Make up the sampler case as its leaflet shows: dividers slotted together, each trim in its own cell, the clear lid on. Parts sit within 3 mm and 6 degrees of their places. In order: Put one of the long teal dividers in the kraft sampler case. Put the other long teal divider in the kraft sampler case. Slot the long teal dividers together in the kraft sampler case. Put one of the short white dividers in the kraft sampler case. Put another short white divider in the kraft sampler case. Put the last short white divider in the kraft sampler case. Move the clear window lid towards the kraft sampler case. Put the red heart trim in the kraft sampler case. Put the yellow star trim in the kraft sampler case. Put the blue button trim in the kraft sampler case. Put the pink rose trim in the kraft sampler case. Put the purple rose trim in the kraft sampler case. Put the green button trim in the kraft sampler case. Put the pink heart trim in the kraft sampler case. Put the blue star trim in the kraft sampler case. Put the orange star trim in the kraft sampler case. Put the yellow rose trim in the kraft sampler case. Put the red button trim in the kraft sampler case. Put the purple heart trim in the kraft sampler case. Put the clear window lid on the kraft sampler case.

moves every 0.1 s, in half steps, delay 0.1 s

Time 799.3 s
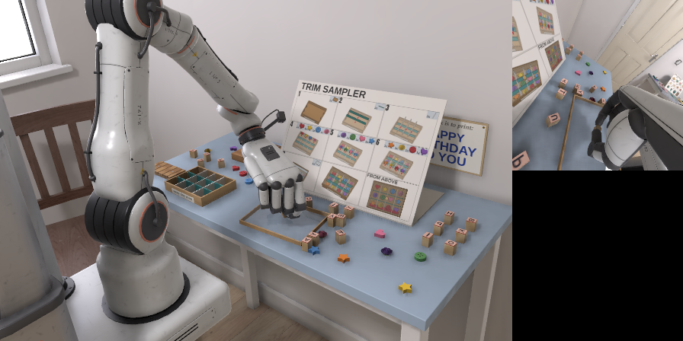C526 R505651493502600497554496416000t524549654i526580657m509562595r486557585l470557577e445523450

R456488538500506500500m500500496r500501496l500501497
R443494549500506500500
R437498555502506501500m500501497r499502498l500501498
R437502555502508501500
R443506549501508503500m500502499r499502499l500501499
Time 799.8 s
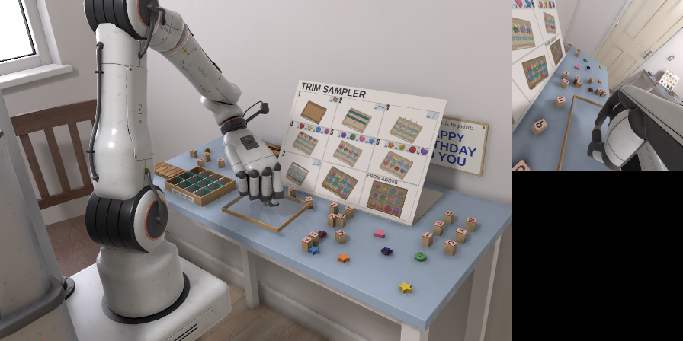C526 R491649506502600497549496413001t524549654i526580657m509562590r486559580l469559573e443525457

R454512537501506503500
R466514525
R481512515
R493510505501502503500
R499506502
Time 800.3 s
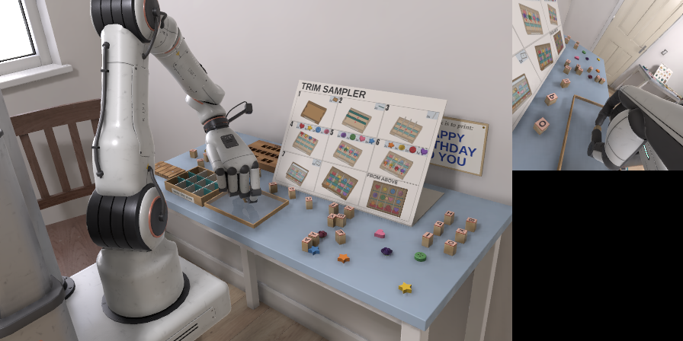C526 R481653514502600497546496411002t524549654i526580657m509564589r485560580l469560572e443528464

R500502500502500501500
R501498498
hold
hold
R499502497
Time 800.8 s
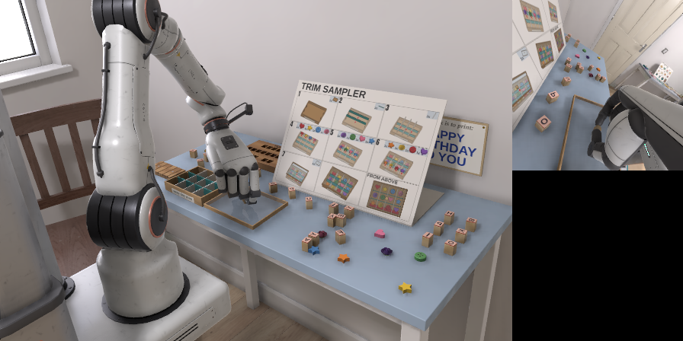C526 R481653514501600497546497411002t524549654i526580657m509564589r485560580l469560572e443528464

R499506497
R501508498
R501506498
R501504498
hold
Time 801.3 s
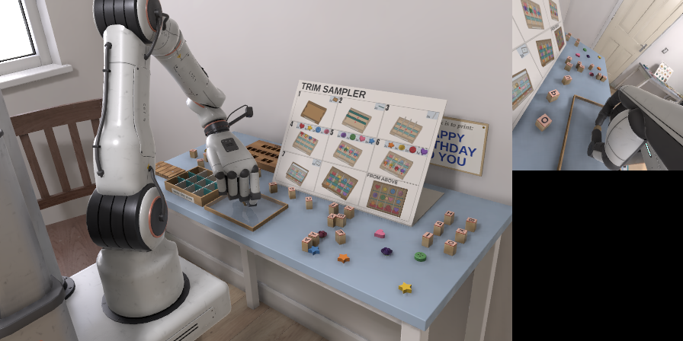C526 R481655514501600497545497411002t524549654i526580657m509564589r485560580l469560572e443528465

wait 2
Rt500503499i500497499
R501500498t500499500i500499500
Ri500501500
Rt500499500i500502500
R499498497t500498500i500503500
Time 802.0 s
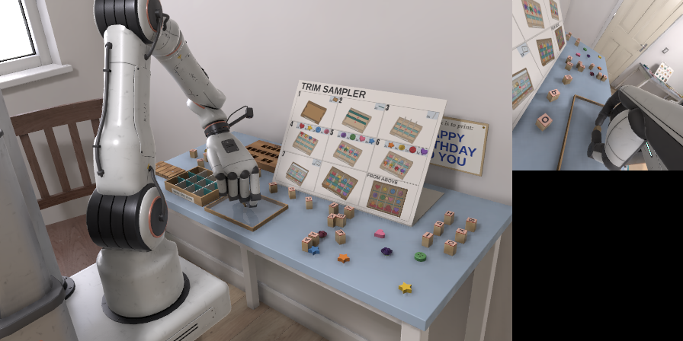C526 R482655514501600497546497411004t524547655i526581657m509564589r485560580l469560572e443528465

Rt500497500i500503500
R499494497t500492499i499510499m500499506r500500504l501497503
R501488498t500494500m500499508r500498505l500498504
R501478498t500497500m500500508r501496506l501497508
R502470496m500500508r500498508l501499505
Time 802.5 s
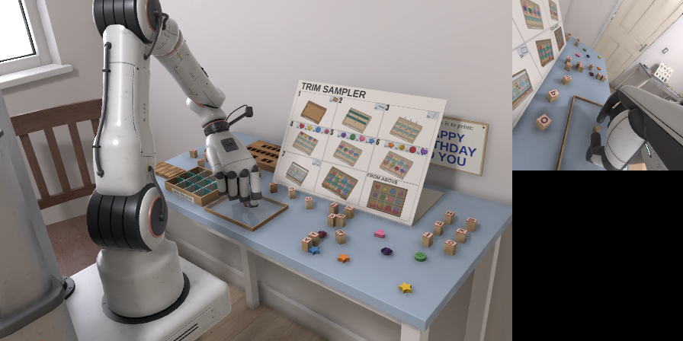C526 R481654514501600497546497411016t524540654i525592656m509563596r486559584l469557576e443527463

R508468489500498500500m500499507
R520470479502494501500m500499506r500501505l500500502
R534470461502488501500r500500503l500500502
R547470445502484501500r500500503l500500502
R561474430501480498500l501500502
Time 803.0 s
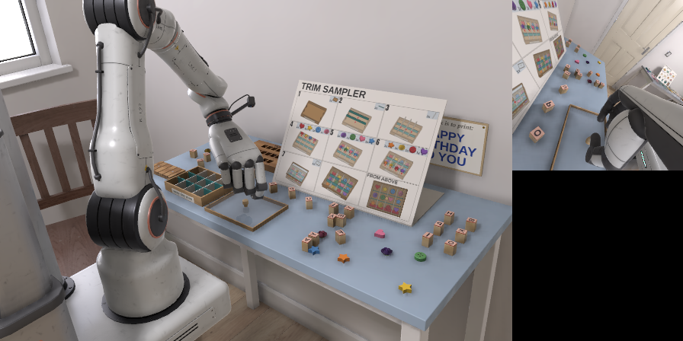C526 R487645508501600499551499414015t524540654i525592656m509562605r486557593l469556582e442523451

R572482418501478498500
R577490414498476499500l501499502
R577498414496476498500
R577510414497476496500
R576520415498476495500
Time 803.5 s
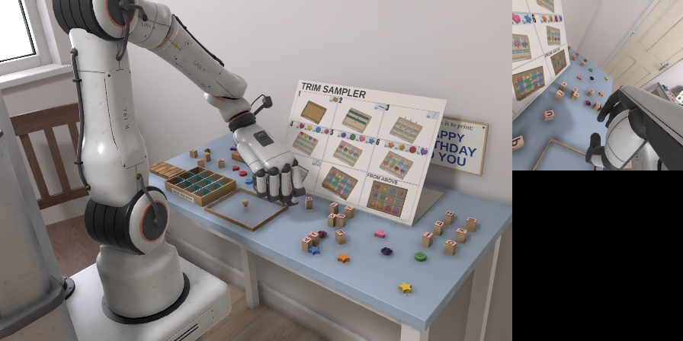C526 R507643486500600499569499428015t524541654i525592656m509562605r486557594l470555585e437520433

R561528430497480494500
R544532446496486495500
R530532464497490496500
R516528477500494496500
R506516489
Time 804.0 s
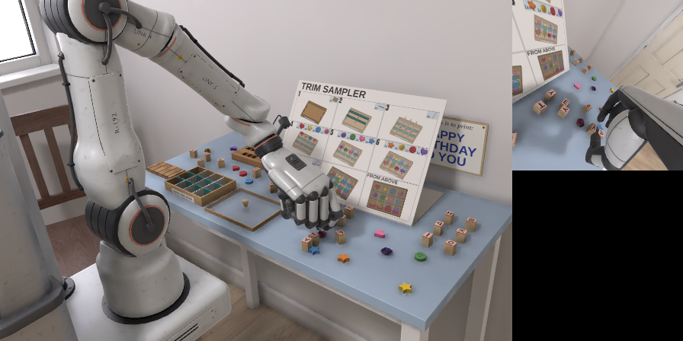C526 R520650471501600498579498439015t524541654i525593656m509562605r486557594l470555585e437520431

hold
R500500500
hold
hold
hold
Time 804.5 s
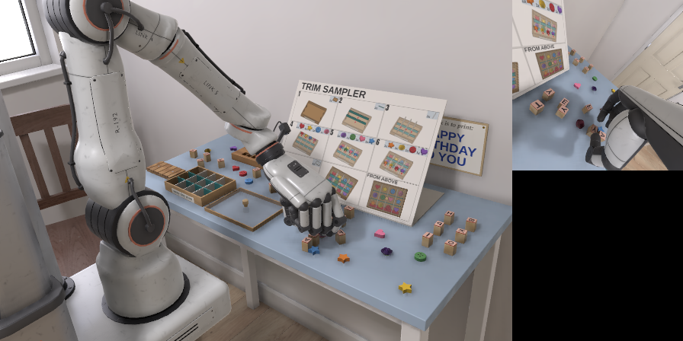C526 R521652471503600498579497439015t524541654i525593656m509562605r486557594l470555585e437520432

hold
R500500500
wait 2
R500500500
R500504500
R502508501
R502510501497500501500
R502510501
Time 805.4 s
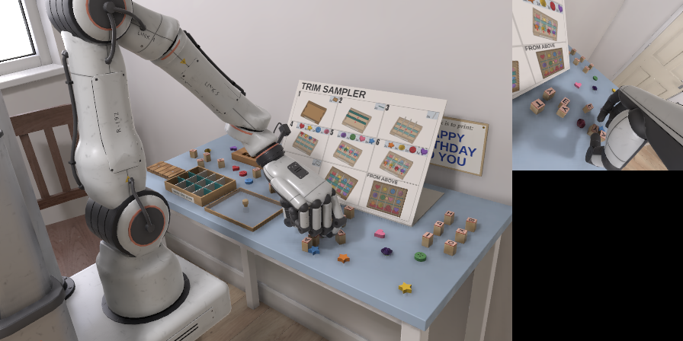C526 R521654471503600498579496439015t524541654i525593656m509562605r486557594l470555585e439520433

R502510501500500500500
R501510498
R499510497
R498510499
hold
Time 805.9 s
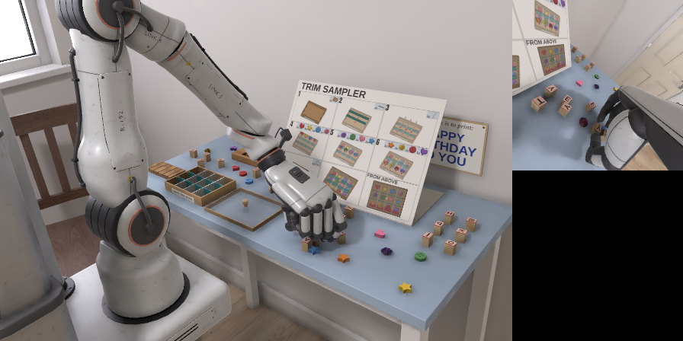C526 R521656471503600497579496439015t524541654i525593656m509562605r486557594l470555585e441521436

hold
R501500498
hold
Rt501501500i500499500
Rt500505500i500495500
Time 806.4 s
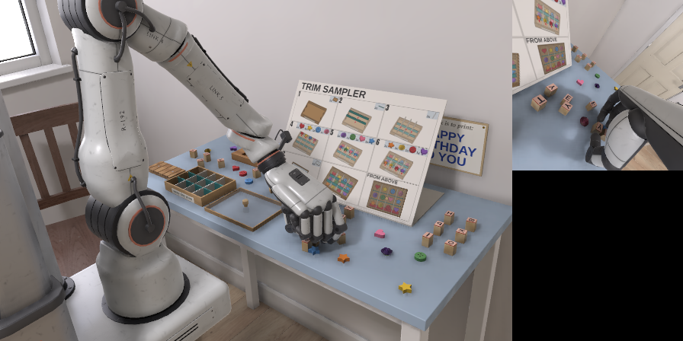C526 R521657471503600497579496439015t524541654i525592656m509562605r486557594l470555585e441521436

hold
Ri500495500
Rt500502500i500495500
Rt500502500i500495500
Rt500502500i501495500
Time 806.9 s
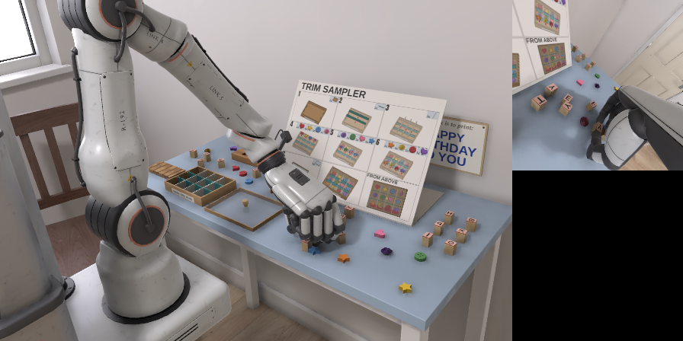C526 R521657471503600497579496439006t524546655i525585657m509562605r486557594l470555585e441521436

Rt500499500i500499499r500500499
Rt501502499i501497498m500500497r500500496l500501497
R500498500m500499495l501500496
R500496500t501504499i501496499r500500496l501501496
R500492500m500500495r500500496l501501496
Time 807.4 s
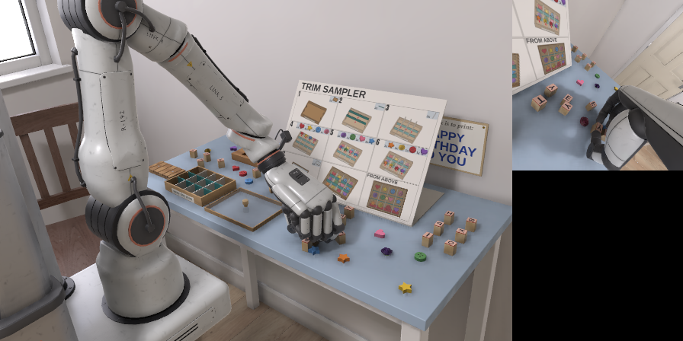C526 R521656471503600497579496439005t525546655i526584657m509561600r486557590l470556580e441521436

R498490499t500504499m500500495r500500496
R498492499m500500496r500501496l500501497
R501496498m500500496r500501496l500501497
hold
Rm500501497r499501497l500501497
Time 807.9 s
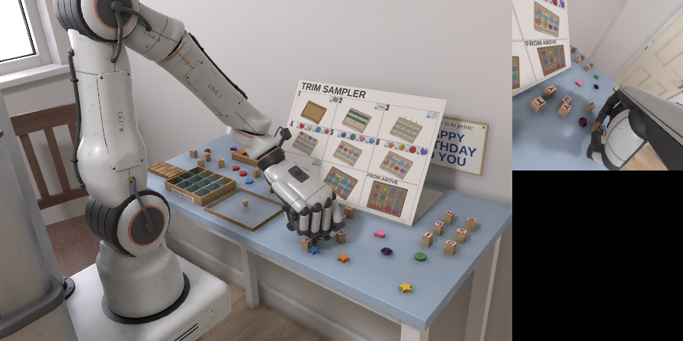C526 R521655471503600497579496439005t524546655i526584657m509562594r486558584l470558576e440521435

hold
R496496503m500502498r499502498
R492490507
R485490517500502500500
R472492528500504500500
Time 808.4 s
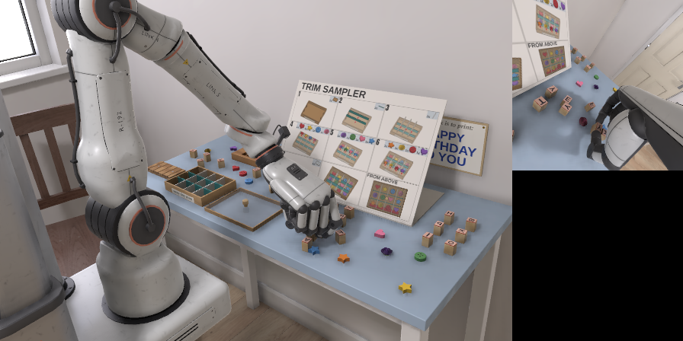C526 R519654473503600498579496439006t524546655i526584657m509564591r485560581l469559574e439520434

R460496538500506500500
R451500542500506500500
R444502538499506502500
R441500535501506503500
R445502528
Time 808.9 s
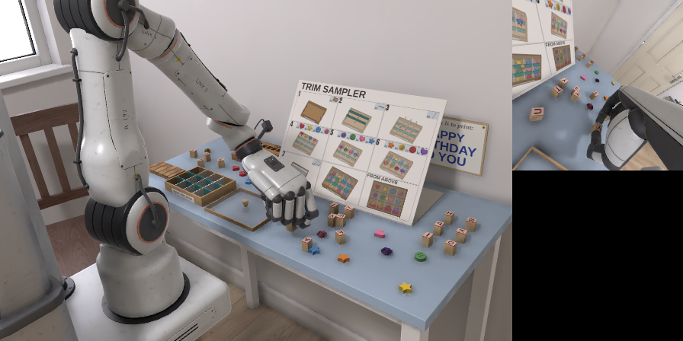C526 R506653483504600497575495434006t524546655i526584657m509564591r485560581l469559574e439521437

R452506522501504503500
R466508514
R480510508
R490510502
R496510500
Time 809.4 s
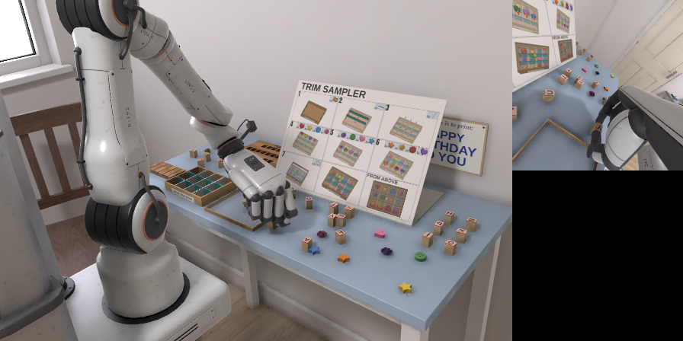C526 R497655487503600497574495433006t524546655i526584657m509564591r485560581l469559574e439521440

R500508500
R501504498
R501502498
hold
hold
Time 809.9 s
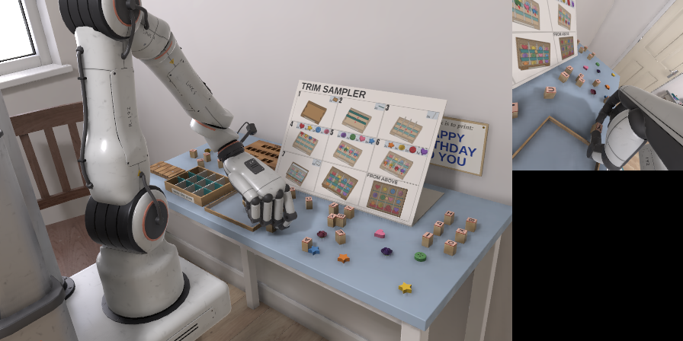C526 R497657487503600497574496433006t524546655i526584657m509564591r485560581l469559574e440521441

Ri500497499
Rt500502499i500499499
Rt500499500i501500500
Ri500501500
Rt500498500i500502500
Rt500498500i499503500
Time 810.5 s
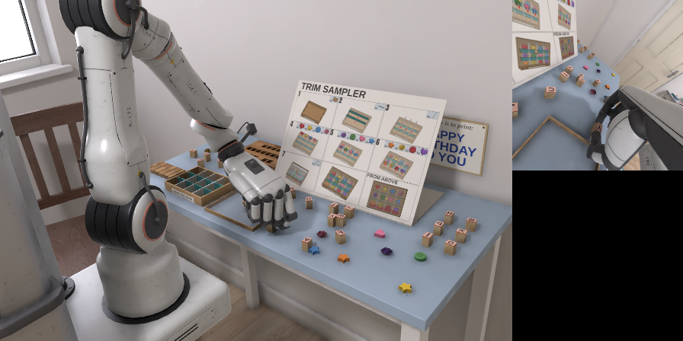C526 R497657487503600497574496433008t524545655i526585657m509564591r485560581l469559574e440521441

Rt500496500i499504500
Rt500496500i499506500m500499506r500498505l500500503
Rm500500508r500498506l500499505
Rt500499500m500500509r500499504l500499505
Rm499499507r500500503l501497507
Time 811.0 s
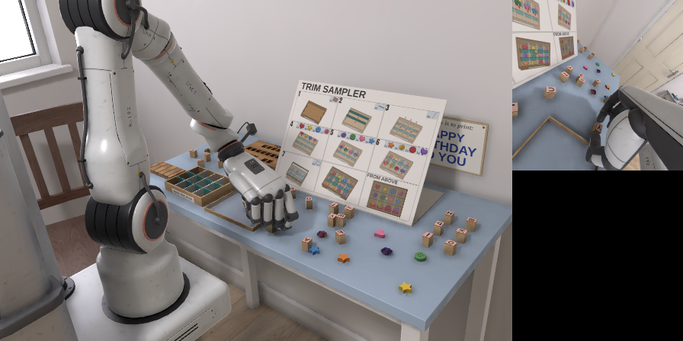C526 R497657487503600497574496433016t524541655i525592657m509563598r486558587l469558578e440521441

Rm499499505r500500503l501497505
Rl501499504
Rm500500502r500500503
Rr500500503
Rr500500503
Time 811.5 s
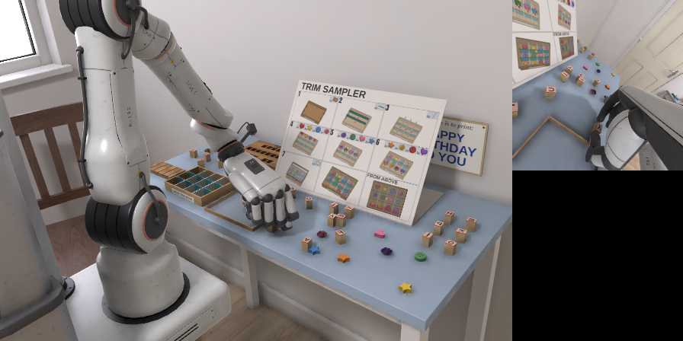C526 R497657487503600497574496433015t524541655i525593657m509562605r486558592l469556584e440521441

hold
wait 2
R501496498
R501492498
R500482500
R500472500
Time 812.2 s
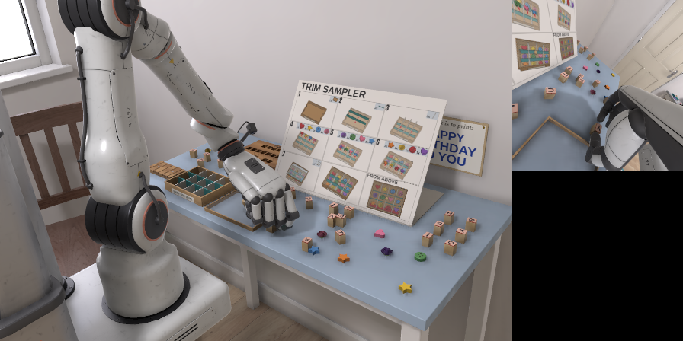C526 R497656487503600497574496433015t524541655i525593657m509562605r486558593l470556584e439521439

R505466496
R511466488502500501500
R524466476
R536466462502500501500
R555474447501500503500
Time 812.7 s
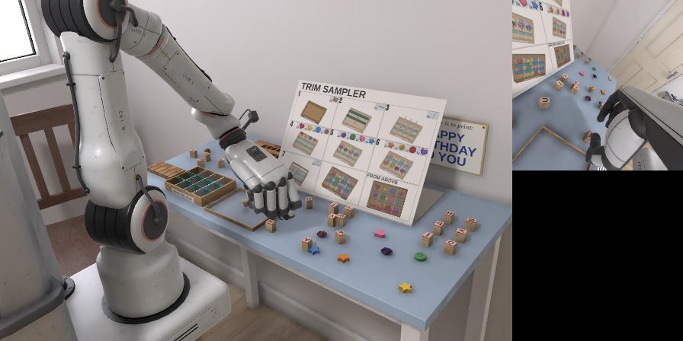C526 R501647484502600498574498433015t524541655i525593657m509562605r486558593l470556584e435520429

R568488434499502502500
R563510436496500498500
R546528447
R528534463498498495500
R515530476
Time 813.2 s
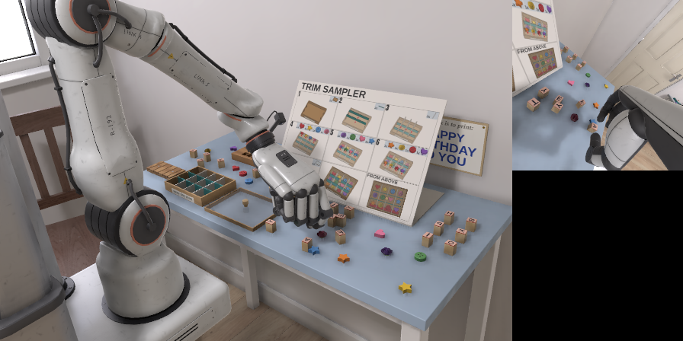C526 R516648468500600498575499433015t524541655i525593657m509562605r486558593l470556584e434520428

R505520487
hold
hold
R500492500501508498500
R500482500501520498500
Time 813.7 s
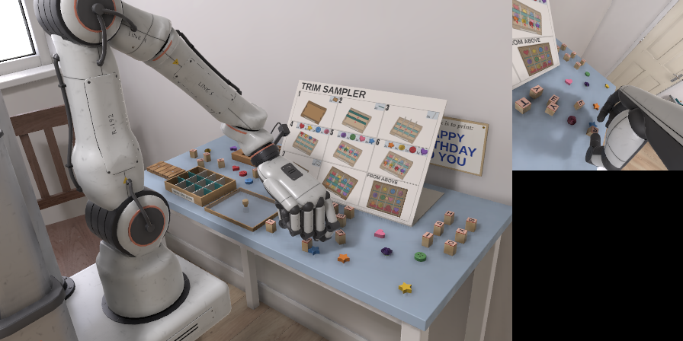C526 R517651466502600498574497433015t524541655i525593657m509562605r486558593l470556584e435520429

R500476500501532498500
R500478500502544501500
R500480500502554501500
R500482500501562503500
R499488502501566503500
